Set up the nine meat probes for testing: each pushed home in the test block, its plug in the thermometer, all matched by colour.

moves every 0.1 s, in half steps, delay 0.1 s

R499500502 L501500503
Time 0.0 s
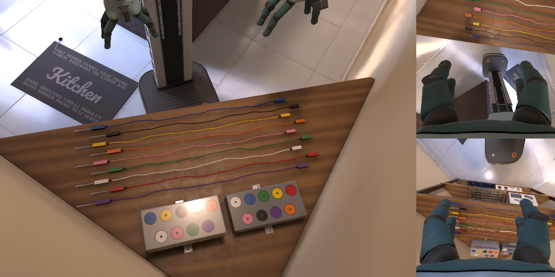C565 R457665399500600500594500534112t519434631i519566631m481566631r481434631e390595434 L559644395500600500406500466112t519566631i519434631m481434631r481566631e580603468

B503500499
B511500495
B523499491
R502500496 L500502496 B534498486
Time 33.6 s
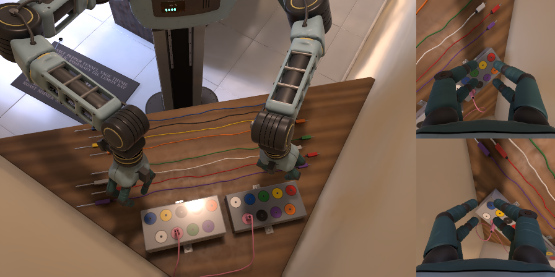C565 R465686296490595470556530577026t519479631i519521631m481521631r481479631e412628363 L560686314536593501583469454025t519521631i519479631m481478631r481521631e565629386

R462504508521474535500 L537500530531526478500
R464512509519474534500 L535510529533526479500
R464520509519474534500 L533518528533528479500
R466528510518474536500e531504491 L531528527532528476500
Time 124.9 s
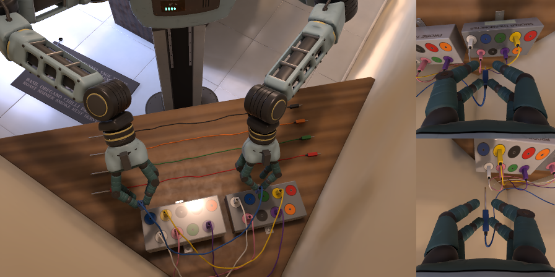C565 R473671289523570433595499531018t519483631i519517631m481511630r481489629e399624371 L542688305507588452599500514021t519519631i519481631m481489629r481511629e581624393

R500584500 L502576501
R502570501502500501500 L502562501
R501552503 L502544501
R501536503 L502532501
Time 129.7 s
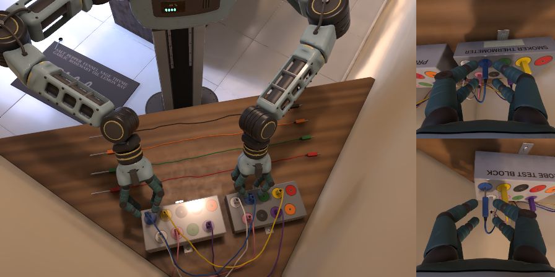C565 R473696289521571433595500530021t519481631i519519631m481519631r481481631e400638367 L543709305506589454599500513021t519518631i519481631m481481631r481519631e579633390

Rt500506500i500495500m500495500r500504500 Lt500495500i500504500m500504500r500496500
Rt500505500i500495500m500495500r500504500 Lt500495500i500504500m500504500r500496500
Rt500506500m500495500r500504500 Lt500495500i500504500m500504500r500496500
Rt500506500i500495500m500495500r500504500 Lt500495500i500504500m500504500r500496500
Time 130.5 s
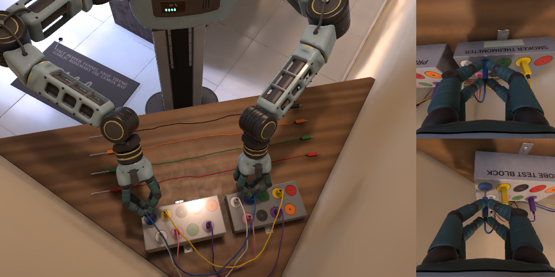C565 R473696289521571433595500530000t519494632i519508631m481508631r481489631e400638367 L543709305506589454599500513000t519506631i519490631m481490631r481510631e579633390

Rt500506500i500494500m500501500r500499500 Li500505500m500499500r500495500
Rt500506499i500494499m500500499 Lt500495500i500505500m500499500r500501500
Rt500503498i500496498m500496499r500503499 Li500506500r500501500
Rt500508496i500487494m500488496r500512496 Lt500495499i500507499
Rt500515491i500477487m500479489r500521490 Lt500496498i500505498m500502499r500498499
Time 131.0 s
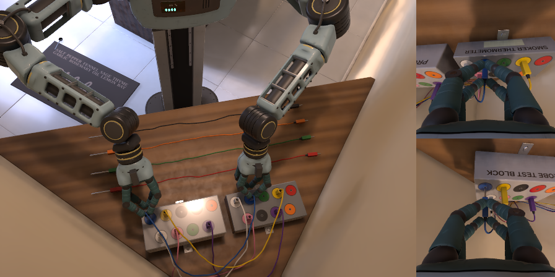C565 R473696289521571433595500530000t519495633i519508633m481509631r481489631e400638367 L543709305506588454599500513000t519504633i519492633m481489631r481509631e579633390

Rt500521488i500469480m500471482r500529483 Lt500491495i500513494m500510496r500489496
Rt500523485i500466475m500467477r500533478 Lt500484491i500523487m500520490r500479490
R502506501t500524484i500463473m500465475r500535476 L499502502t500483491i500524486m500521490r500479489
R502514501t500524484i500463472m500465474r500535475 L499504502t500476485i500535475m500531480r500470479
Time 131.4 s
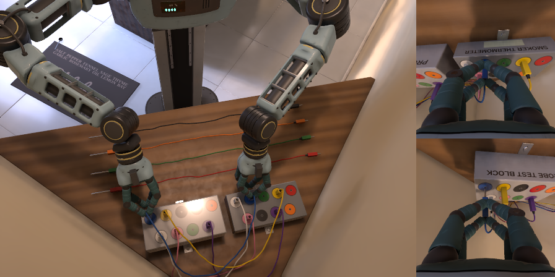C565 R473696289521571433595500530000t519497631i519506632m481507631r481492631e400638367 L543709305506589454599500513000t519503632i519493632m481492631r481506631e579633390

R502526501t500524484 L500508500t500474482i500538471m500534476r500467475
R500536500 L500514500t500476484i500536474m500530479r500470478
R500544500 L501520498t500476484i500536473m500531478r500469478
R500546496e513512491 L501528498t500475484i500537472m500532477r500468477
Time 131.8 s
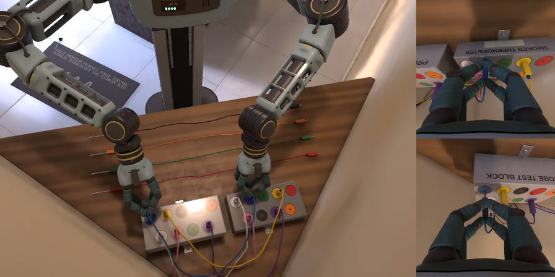C565 R473699289521571433595500530000t519497631i519506632m481507631r481492631e400639367 L542709305506588453599500513000t519502631i519493632m481493630r481505630e579633390

R502542496504500502500 L501532498t500475483r500468476
R503536495 L502536496
R503528495m500465474 L502534496
hold
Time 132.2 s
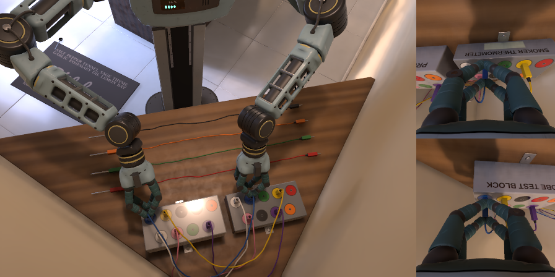C565 R473703289521571432595500530000t519497631i519506632m481507631r481492631e402640366 L542710306507587452599500513000t519502631i519493632m481494630r481505630e579634389

Rt500522486i500465475m500467477r500533478
Rt500520487i500468478m500470480r500530481
Rt500521487i500467477m500469479r500531480
Rt500522486i500466476m500468478r500532479
Ri500465475m500467477r500533478
Rt500523485i500464474m500466476r500534477
Ri500464473m500465475r500534476
Rt500524484i500463472m500465474r500535475
L502526492
R501518494t500522486i500466475m500467477r500532478 L502522492t500478485i500535474m500529479r500470479
R501512494t500508494i500482488m500482489r500518490 L502514492t500492493i500519487m500515490r500485490
R501506494t500490499i500504497m500504498r500497498 L502506492t500511499i500497497m500495499r500506499
R501500494t500483500i500515499m500514500r500488500 L502500492t500518500i500486499m500486501r500516501
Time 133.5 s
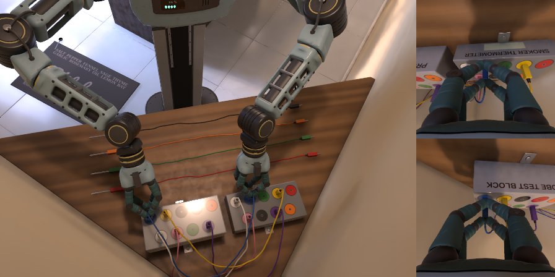C565 R473703289521570432595500530000t519496631i519506632m481507631r481492631e402641366 L542711306507587452599500513000t519503631i519493632m481493630r481505629e579634389

R499492502t500485501i500515501m500516501r500486501 L501488498m500483503r500518503
R495478515503498504500m500515501r500486501 L500472509503502499500m500483503r500517503
R488460537502496505500m500506501r500494501 L499450529504504497500m500494501r500506501
R485446553503494508500m500501500r500499500 L499434542507506495500m500499500r500501500
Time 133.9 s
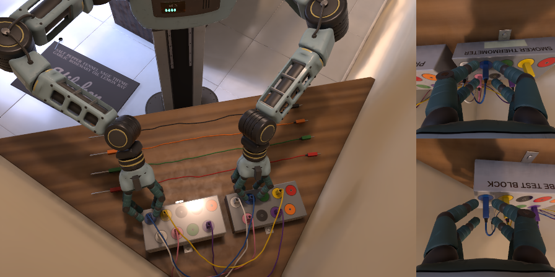C565 R473703288521572434595500530023t519480631i519519631m481521631r481479631e401640366 L542710304506589454599500513023t519520631i519481631m481479631r481521631e579633390

R480440562507490513500m500498500 L502426550513510491500m500502500r500498500
R476444566513484520500e471464526 L509426558520516487500
R471452566516480526500r500501500e473462527 L518436563527520482500
R471464562518476531500 L528450565530524479500
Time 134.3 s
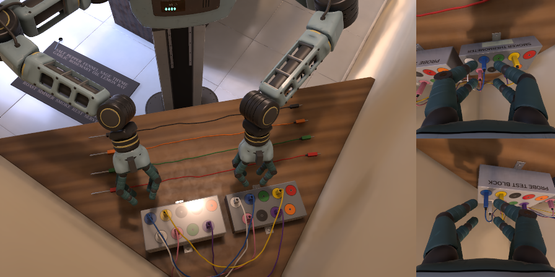C565 R470694298519575437593505535025t519479631i519521631m481522631r481478631e395635371 L543698312508591459600495507025t519521631i519479631m481478631r481522631e583626393

R471474557521474535500 L532462565533526479500
R474482552521474535500 L533470564534528477500
R474488547521474535500 L534474562534526477500
R475490546521474535500 L533478559534526477500
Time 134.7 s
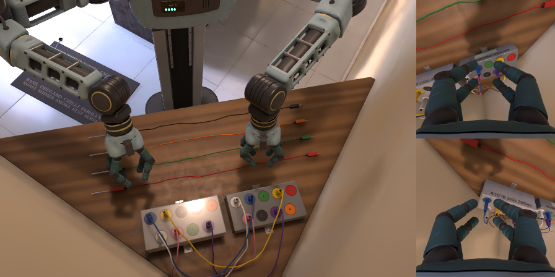C565 R465689308513585448585517549025t519479631i519521631m481521631r481479631e392630374 L548691323514595473598483491025t519521631i519479631m481479631r481521631e585621397

R475492546522474536500 L533480559534526477500
R477492547522474536500 L534482562534528477500
R477496547521474535500 L534486562534528477500
R477500547521474535500 L534494562534528477500
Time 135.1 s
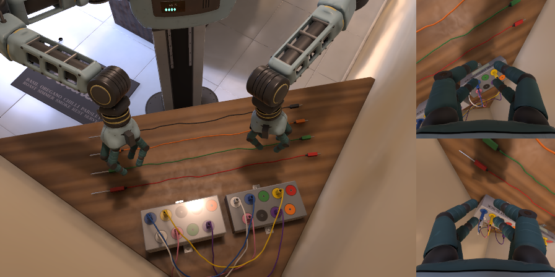C565 R460688316502592460572526564025t519479631i519521631m481521631r481479631e392628374 L553687333525596488592473472025t519521631i519479631m481479631r481521631e586619399

R479508547521474535500 L534504562535526475500e493490501
R478514549521474535500 L535512564535526475500
R478518549521474535500e521484490 L535520564534526477500
R477522551521474535500 L534524566534526477500
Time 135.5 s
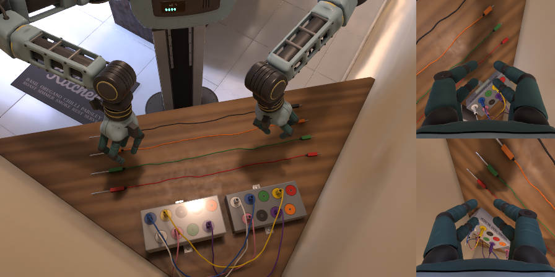C565 R456688324489595470555531577025t519479631i519521631m481521631r481479631e394626374 L559687343537593502582468452025t519521631i519479631m481479631r481521631e586617400

R477524551521474535500 L534526566534526477500
R477526551521474535500 L534528566534526477500
R478526549519474534500 L532528565534528477500
R478526549519474534500 L533530564534528477500
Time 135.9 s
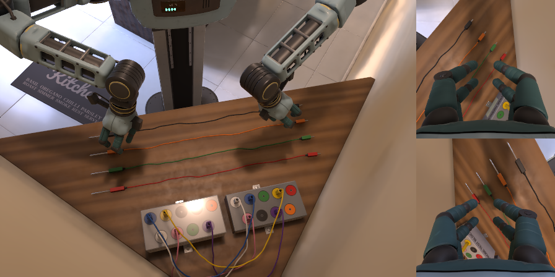C565 R452692332474594479536530588025t519479631i519521631m481521631r481479631e397624372 L566691354550585512568469434025t519521631i519479631m481479631r481521631e587617400

R479526550519474534500 L532530565531526478500
R479528550521474535500 L532530565531526478500
R481528551521474535500 L532530565531526478500
R481528551521474535500 L532530565534526477500
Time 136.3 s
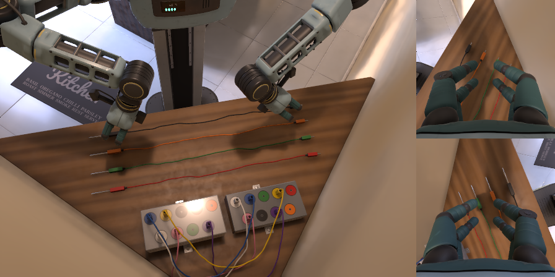C565 R447697340458589484516525595025t519479631i519521631m481521631r481479631e401624370 L571696365564575518552475419025t519521631i519479631m481479631r481521631e587618400

R479530550521474535500 L530532564534526477500
R479532550519474534500 L530532564534526477500
R477540547520476532500 L532540561531526478500
R472550542518476531500 L537550556529524479500
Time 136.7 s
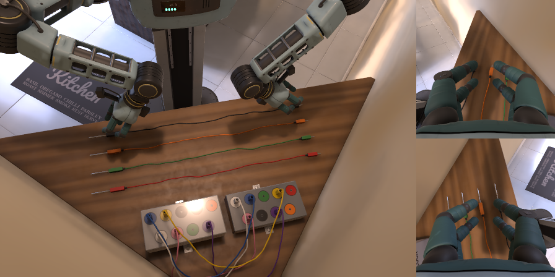C565 R444702349443581486497515599025t519479631i519521631m481521631r481479631e407625366 L577701376576561520536486408025t519521631i519479631m481479631r481521631e586621398

R469558531518480527500e535524479 L537560547524520483500
R469562518513484520500 L535562533520514487500
R473556509507490513500 L530558520513510493500
R479546503503494508500 L523546512507506495500e491528487
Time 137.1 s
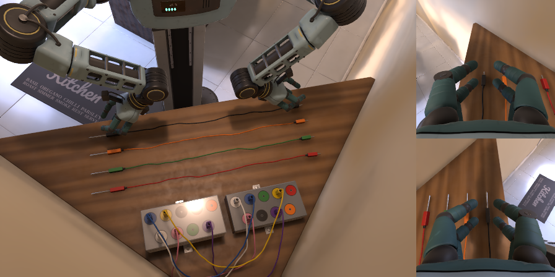C565 R439711354432572486483503598025t519479631i519521631m481521631r481479631e412629362 L584711384585549518523497403025t519521631i519479631m481479631r481521631e584627394

R484532501 L516532508
R490520502502498501500 L509520504
hold
R497502501
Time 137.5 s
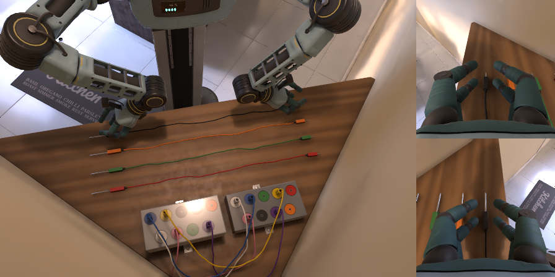C565 R436718354430570485480501598025t519479631i519521631m481521631r481479631e414633361 L587717385587546518520500402025t519521631i519479631m481479631r481521631e583631392

hold
hold
hold
R499508502499502502500t500502500i500498500m500497500r500503500 L499508502t500498500i500502500m500503500r500497500
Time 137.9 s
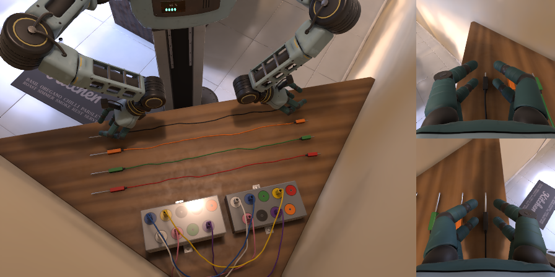C565 R435718354430570485480500598025t519479631i519521631m481521631r481479631e413633361 L587718385587547518520500402025t519521631i519479631m481479631r481521631e583631392

R499518502t500506498i500491497m500491497r500509497 L499518502502500501500t500494498i500510497m500511497r500489497
R500526500t500502500i500498500m500498500r500502500 L499526502t500498500i500502500m500502500r500498500
R500526500t500507498i500489497m500489497r500510497 L499528502t500492497i500513495m500513495r500487495
R500524500t500498501i500503501m500502501r500498501 L499524502t500502501i500497501m500497501r500503501
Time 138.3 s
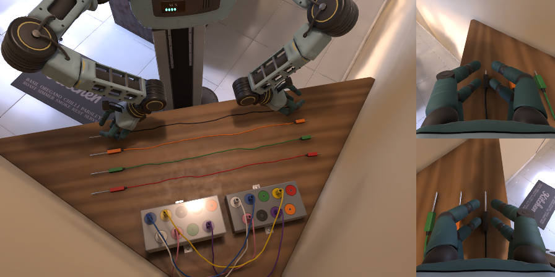C565 R435721354429569486481500598017t519483630i519516630m481517630r481483630e415635361 L587721385587547518520501402017t519517630i519484630m481484630r481516630e582633392

R499520502m500503501r500497501 L498520504
R499514502r500495502 L499514502
R499508502 Lr500504501
R501504503 L499504502
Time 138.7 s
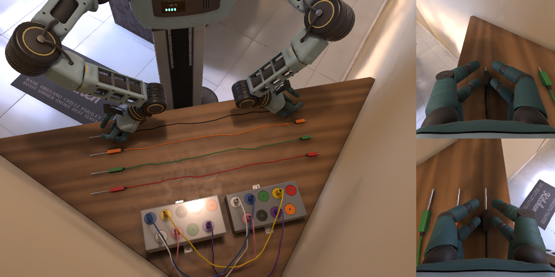C565 R435725354429569486481500598020t519482631i519518631m481518631r481482631e416637360 L587724385587547518520501402020t519519631i519482630m481483631r481517631e581636391

hold
hold
hold
Rm500492500r500507500
Rm500479491r500521491
